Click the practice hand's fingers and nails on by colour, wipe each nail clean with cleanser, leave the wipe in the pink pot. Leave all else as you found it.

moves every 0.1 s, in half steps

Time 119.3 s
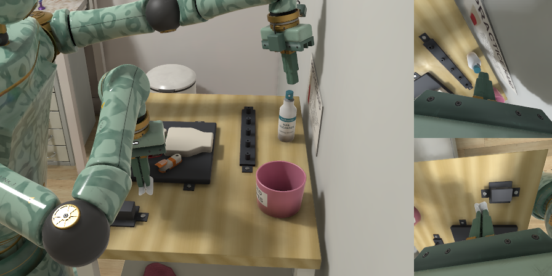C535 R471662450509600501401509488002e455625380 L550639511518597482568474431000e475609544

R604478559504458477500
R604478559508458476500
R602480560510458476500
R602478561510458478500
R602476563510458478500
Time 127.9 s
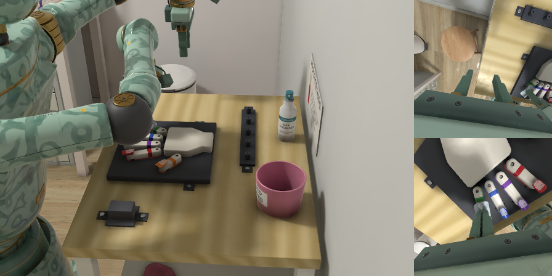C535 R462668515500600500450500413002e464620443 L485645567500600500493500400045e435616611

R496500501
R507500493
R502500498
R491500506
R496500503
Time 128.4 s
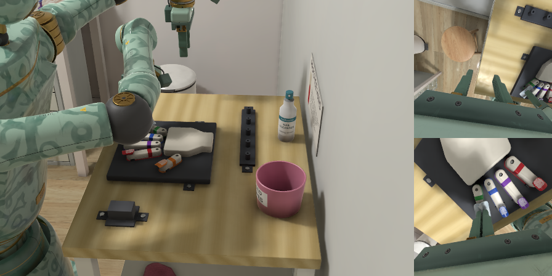C535 R461668516500600500450500413002e464620444 L485645567500600500493500400045e435616611

R507502495
R502500498
R490500504
R496500501
R507498493
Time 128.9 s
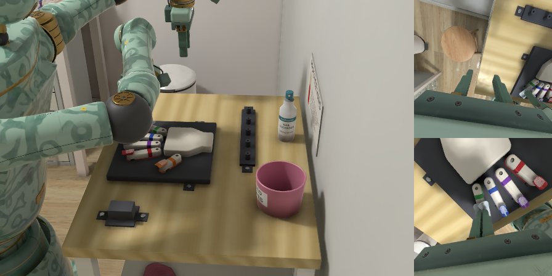C535 R461668516500600500451500413002e464620444 L485645567500600499493500400045e434616611

R505488491500498500500
R494478491500492500500
R478482477500476500500e503494483
R467494461500462500500
R469506461500464500500
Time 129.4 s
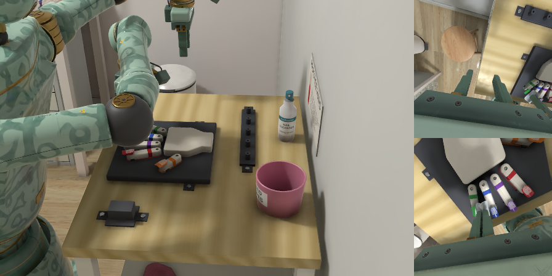C535 R458665510500600501466501406002e466618438 L485645567500600499493499400045e434616611

R477512472498472500500
R487514486
R493512495498496500500
R490508500
R484502503
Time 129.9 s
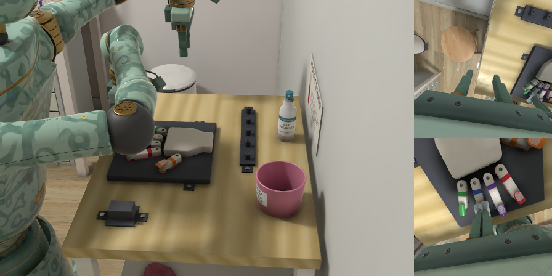C535 R455668506500600500478500402002e466620435 L485645567500600499493500400045e434616611

R496500501
R510500498
R502502500 L500500500
R488502502
R496500501
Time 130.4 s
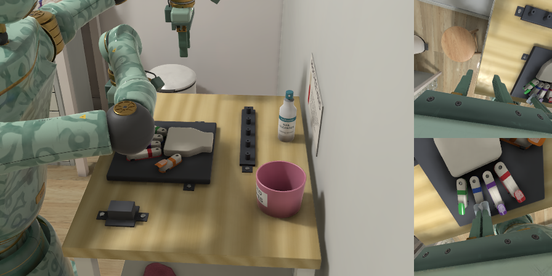C535 R454668506500600500478500403002e466620435 L485645567500600500493500400045e434616611

R508500499
R502502500
R488500502
R496500501
R510498498
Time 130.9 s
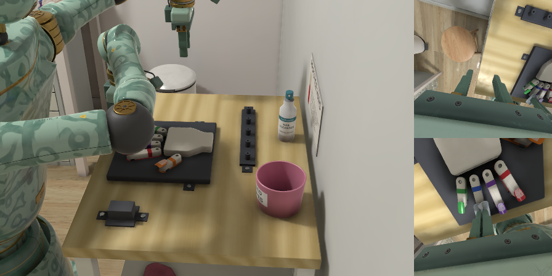C535 R454668506500600500478500402002e466619435 L485645567500600500493500400045e434616611

R509488494500498500500
R498478490500494500500
R489482473500482500500
R486494454500470500500
R488506455500472500500
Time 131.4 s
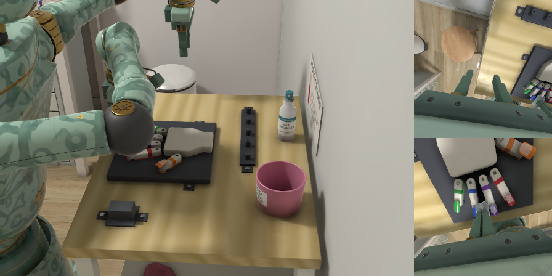C535 R453665500500600500491500400002e467617429 L485645567500600499493499400045e434616611

R492512467500478500500
R495514483
R495512495
R490508500
R484502501
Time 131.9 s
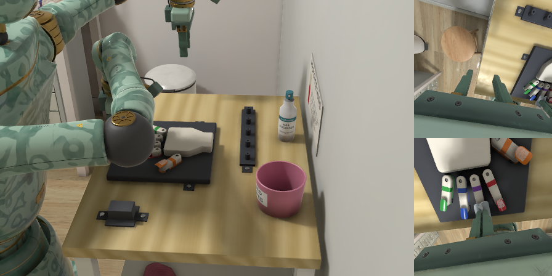C535 R452668496500600500500500400002e467618425 L485645567500600500493500400045e434616611

R496500501
R510500500
R502500500
R488500500
R496500499
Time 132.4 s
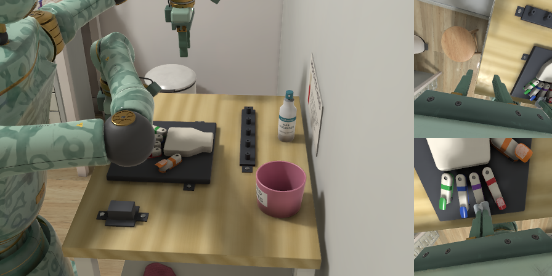C535 R451668496500600500500500400002e467618425 L485645567500600500493500400045e434616611

R510502498
R502502500
R488500500
R496500501
R510500500
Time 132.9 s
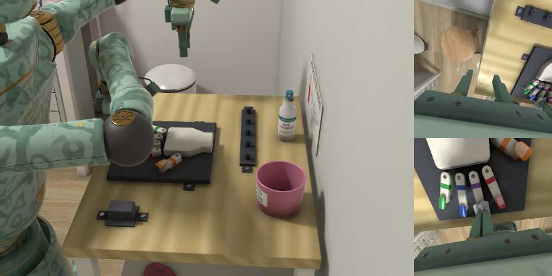C535 R451668496500600500500500400002e467618425 L485645567500600500493500400045e434616611

R512500500
hold
hold
hold
R497488496500496500500
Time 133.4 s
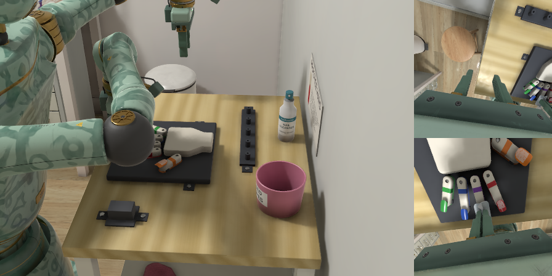C535 R453668496500600500500500400002e467618425 L485645567500600500493500400045e434616611

R498476490500492500500
R505482473500482500500e499492472
R513496455500472500500
R512506453500472500500
R510510466498478500500
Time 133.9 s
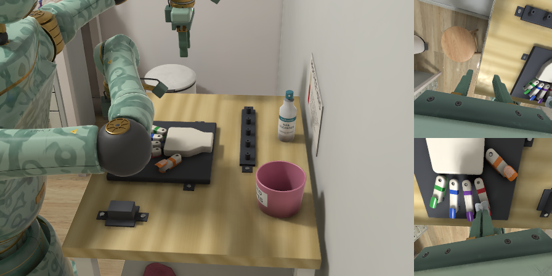C535 R455666486500600501520501402002e467616416 L485645567500600500493500400045e434616611

R505512483
R499514494
R489508498
R485502496
R496502499
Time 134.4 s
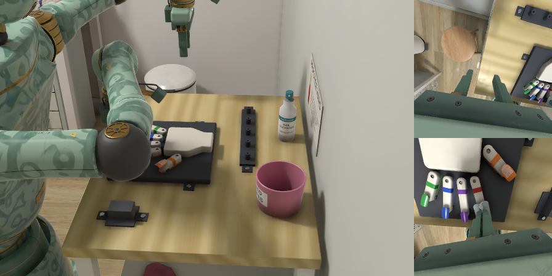C535 R454668485500600500523500403002e467617414 L485645567500600500493500400045e434616611

R509502503
R500502502
R489502498
R498500498
R509500503
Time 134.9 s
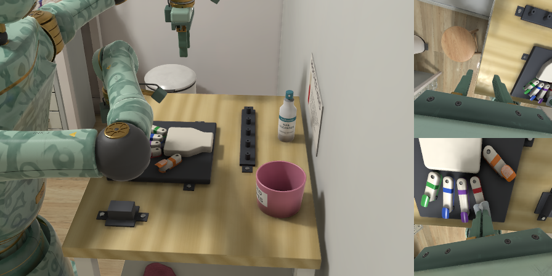C535 R454668485500600500523500403002e467617414 L485645567500600500493500400045e434616611

R500502500
R489502498
R496500499
R511498502500498500500
R512488500500496500500
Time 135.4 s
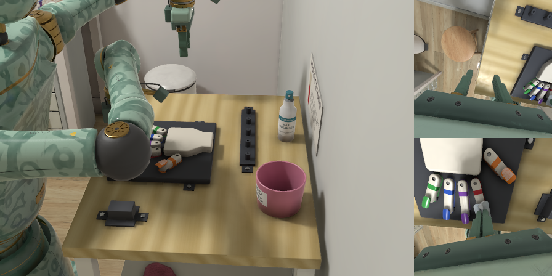C535 R456668485499600500523500403002e467617414 L485645567500600500493500400045e434616611

R511478494500490498500
R528482483502472498500
R550494471500454500500
R567498462500444500500
R570500459500440498500
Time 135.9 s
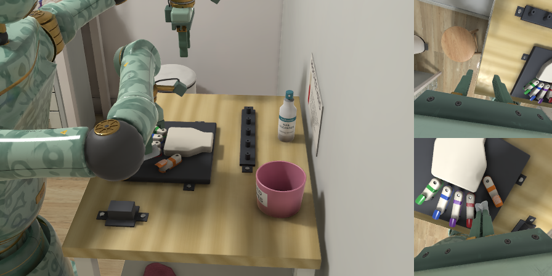C535 R466665480500600500552500415002e465611407 L485645567500600500493500400045e434616611

R555504466500450498500
R537508477500466498500
R519512491500482500500
R504514497
R491510493
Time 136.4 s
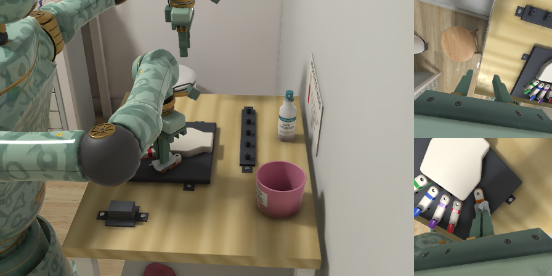C535 R475668474500600500574500432002e464611403 L485645567500600500493500400045e434616611

R486502488
R495502497
R505502507500500500500
R500500502
R493500493
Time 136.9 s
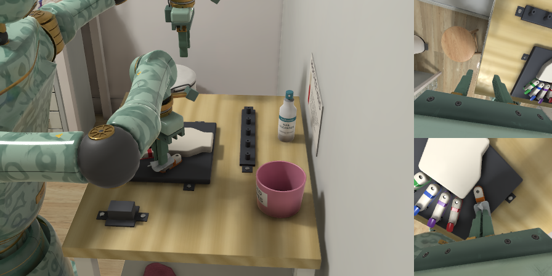C535 R474668473500600500574500432002e464611402 L485645567500600499493500400045e434616611

R498502498
R505502507
R500500502
R493500493
R498502498
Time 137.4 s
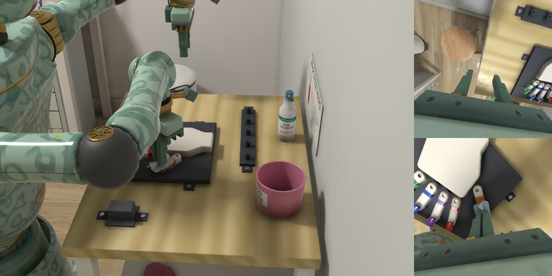C535 R474668473500600500574500432002e464611402 L485645567500600500493500400045e434616611

R507498507
R507486507
R506472499500502498500
R526470485503510495500
R554476472507518493500
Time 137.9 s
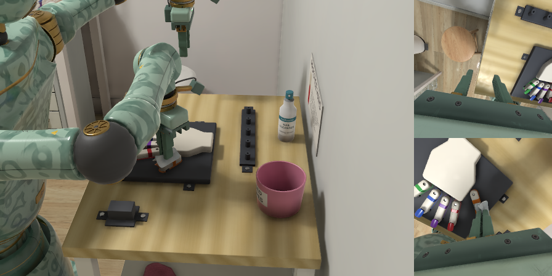C535 R479663472502600502570500428002e463608401 L485645567501600500493500400045e434616611

R579480462510526490500
R595476453510532486500
R601474450509534484500
R605474447509536482500
R605474447507536483500
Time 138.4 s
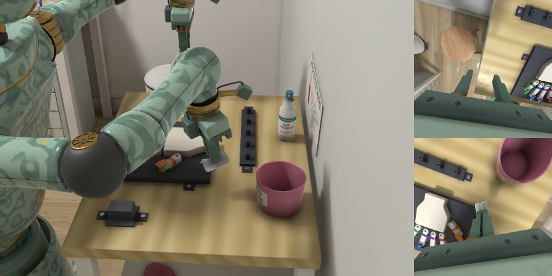C535 R507657459516598509544501410002e461608393 L485645567500600500493500400045e434616611

R605474447507536483500
R595476453505532481500
R582478457503528483500
R560484469502522487500
R537490481501514492500
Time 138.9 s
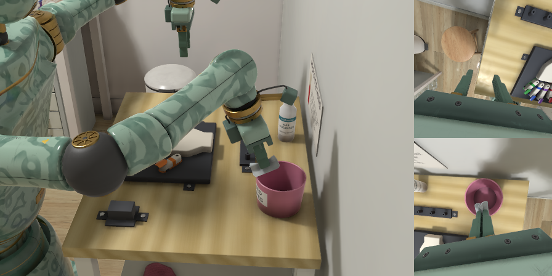C535 R529652449531595507520500402002e461608394 L485645567500600500493500400045e434616611

R517494491
R504496497500502498500
hold
hold
R505520503
R513542504
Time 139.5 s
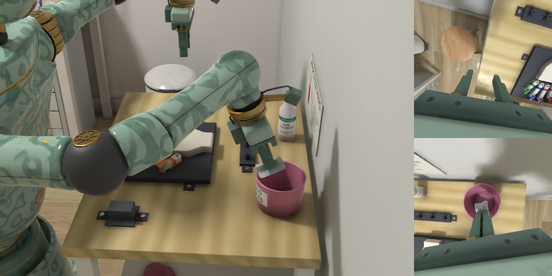C535 R530653448532595506519500402002e461609395 L485645567500600500493500400045e434616611

R519560505
R523566504
R521562502
R517552503
R513540502
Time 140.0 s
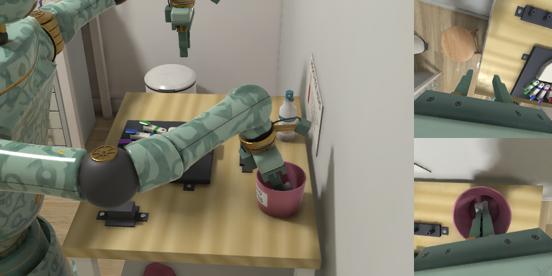C535 R536670449532595506519500402002e464618399 L485645567500600500493500400045e434616611

R508528501
R504512501
R500502500500502500523
hold
hold
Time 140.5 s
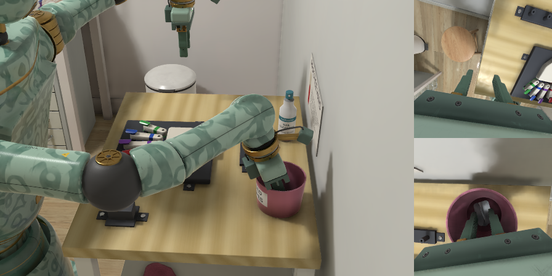C535 R538674450532595506518500402025e464621400 L485645567500600500493500400045e434616611

hold
R498496500
R492480499e496498490
R485460496
R479442496
R475430498
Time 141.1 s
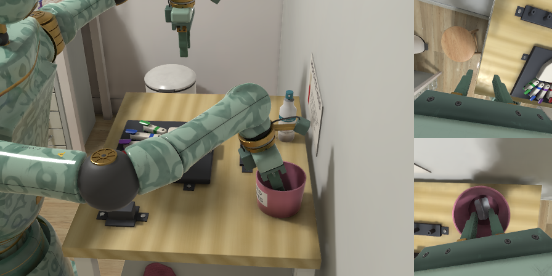C535 R535666449532595506518500402025e463617398 L485645567500600500493500400045e434616611

R473426497
R473422497
R473424495
R473428497500500500520
R479444498
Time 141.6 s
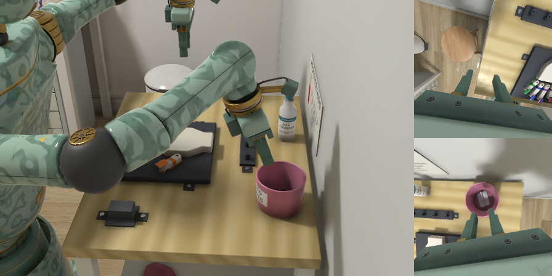C535 R528646448532594506518500402025e460605394 L485645567500600500493500400045e434616611

R487464498
R494482499
hold
hold
hold
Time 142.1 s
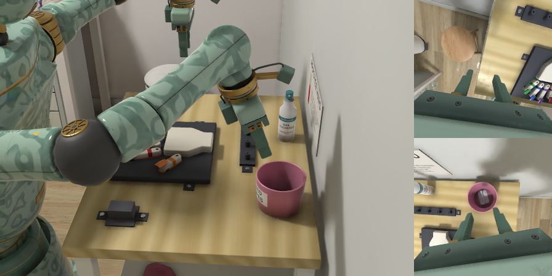C535 R526641448532594506518500402045e459602393 L485645567500600500493500400045e434616611

hold
hold
hold
hold
hold
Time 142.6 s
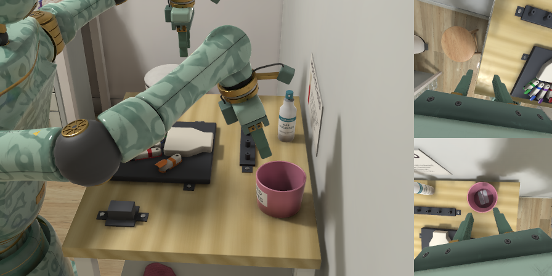C535 R526641448532595506518500402045e459602393 L485645567500600500493500400045e434616611

done
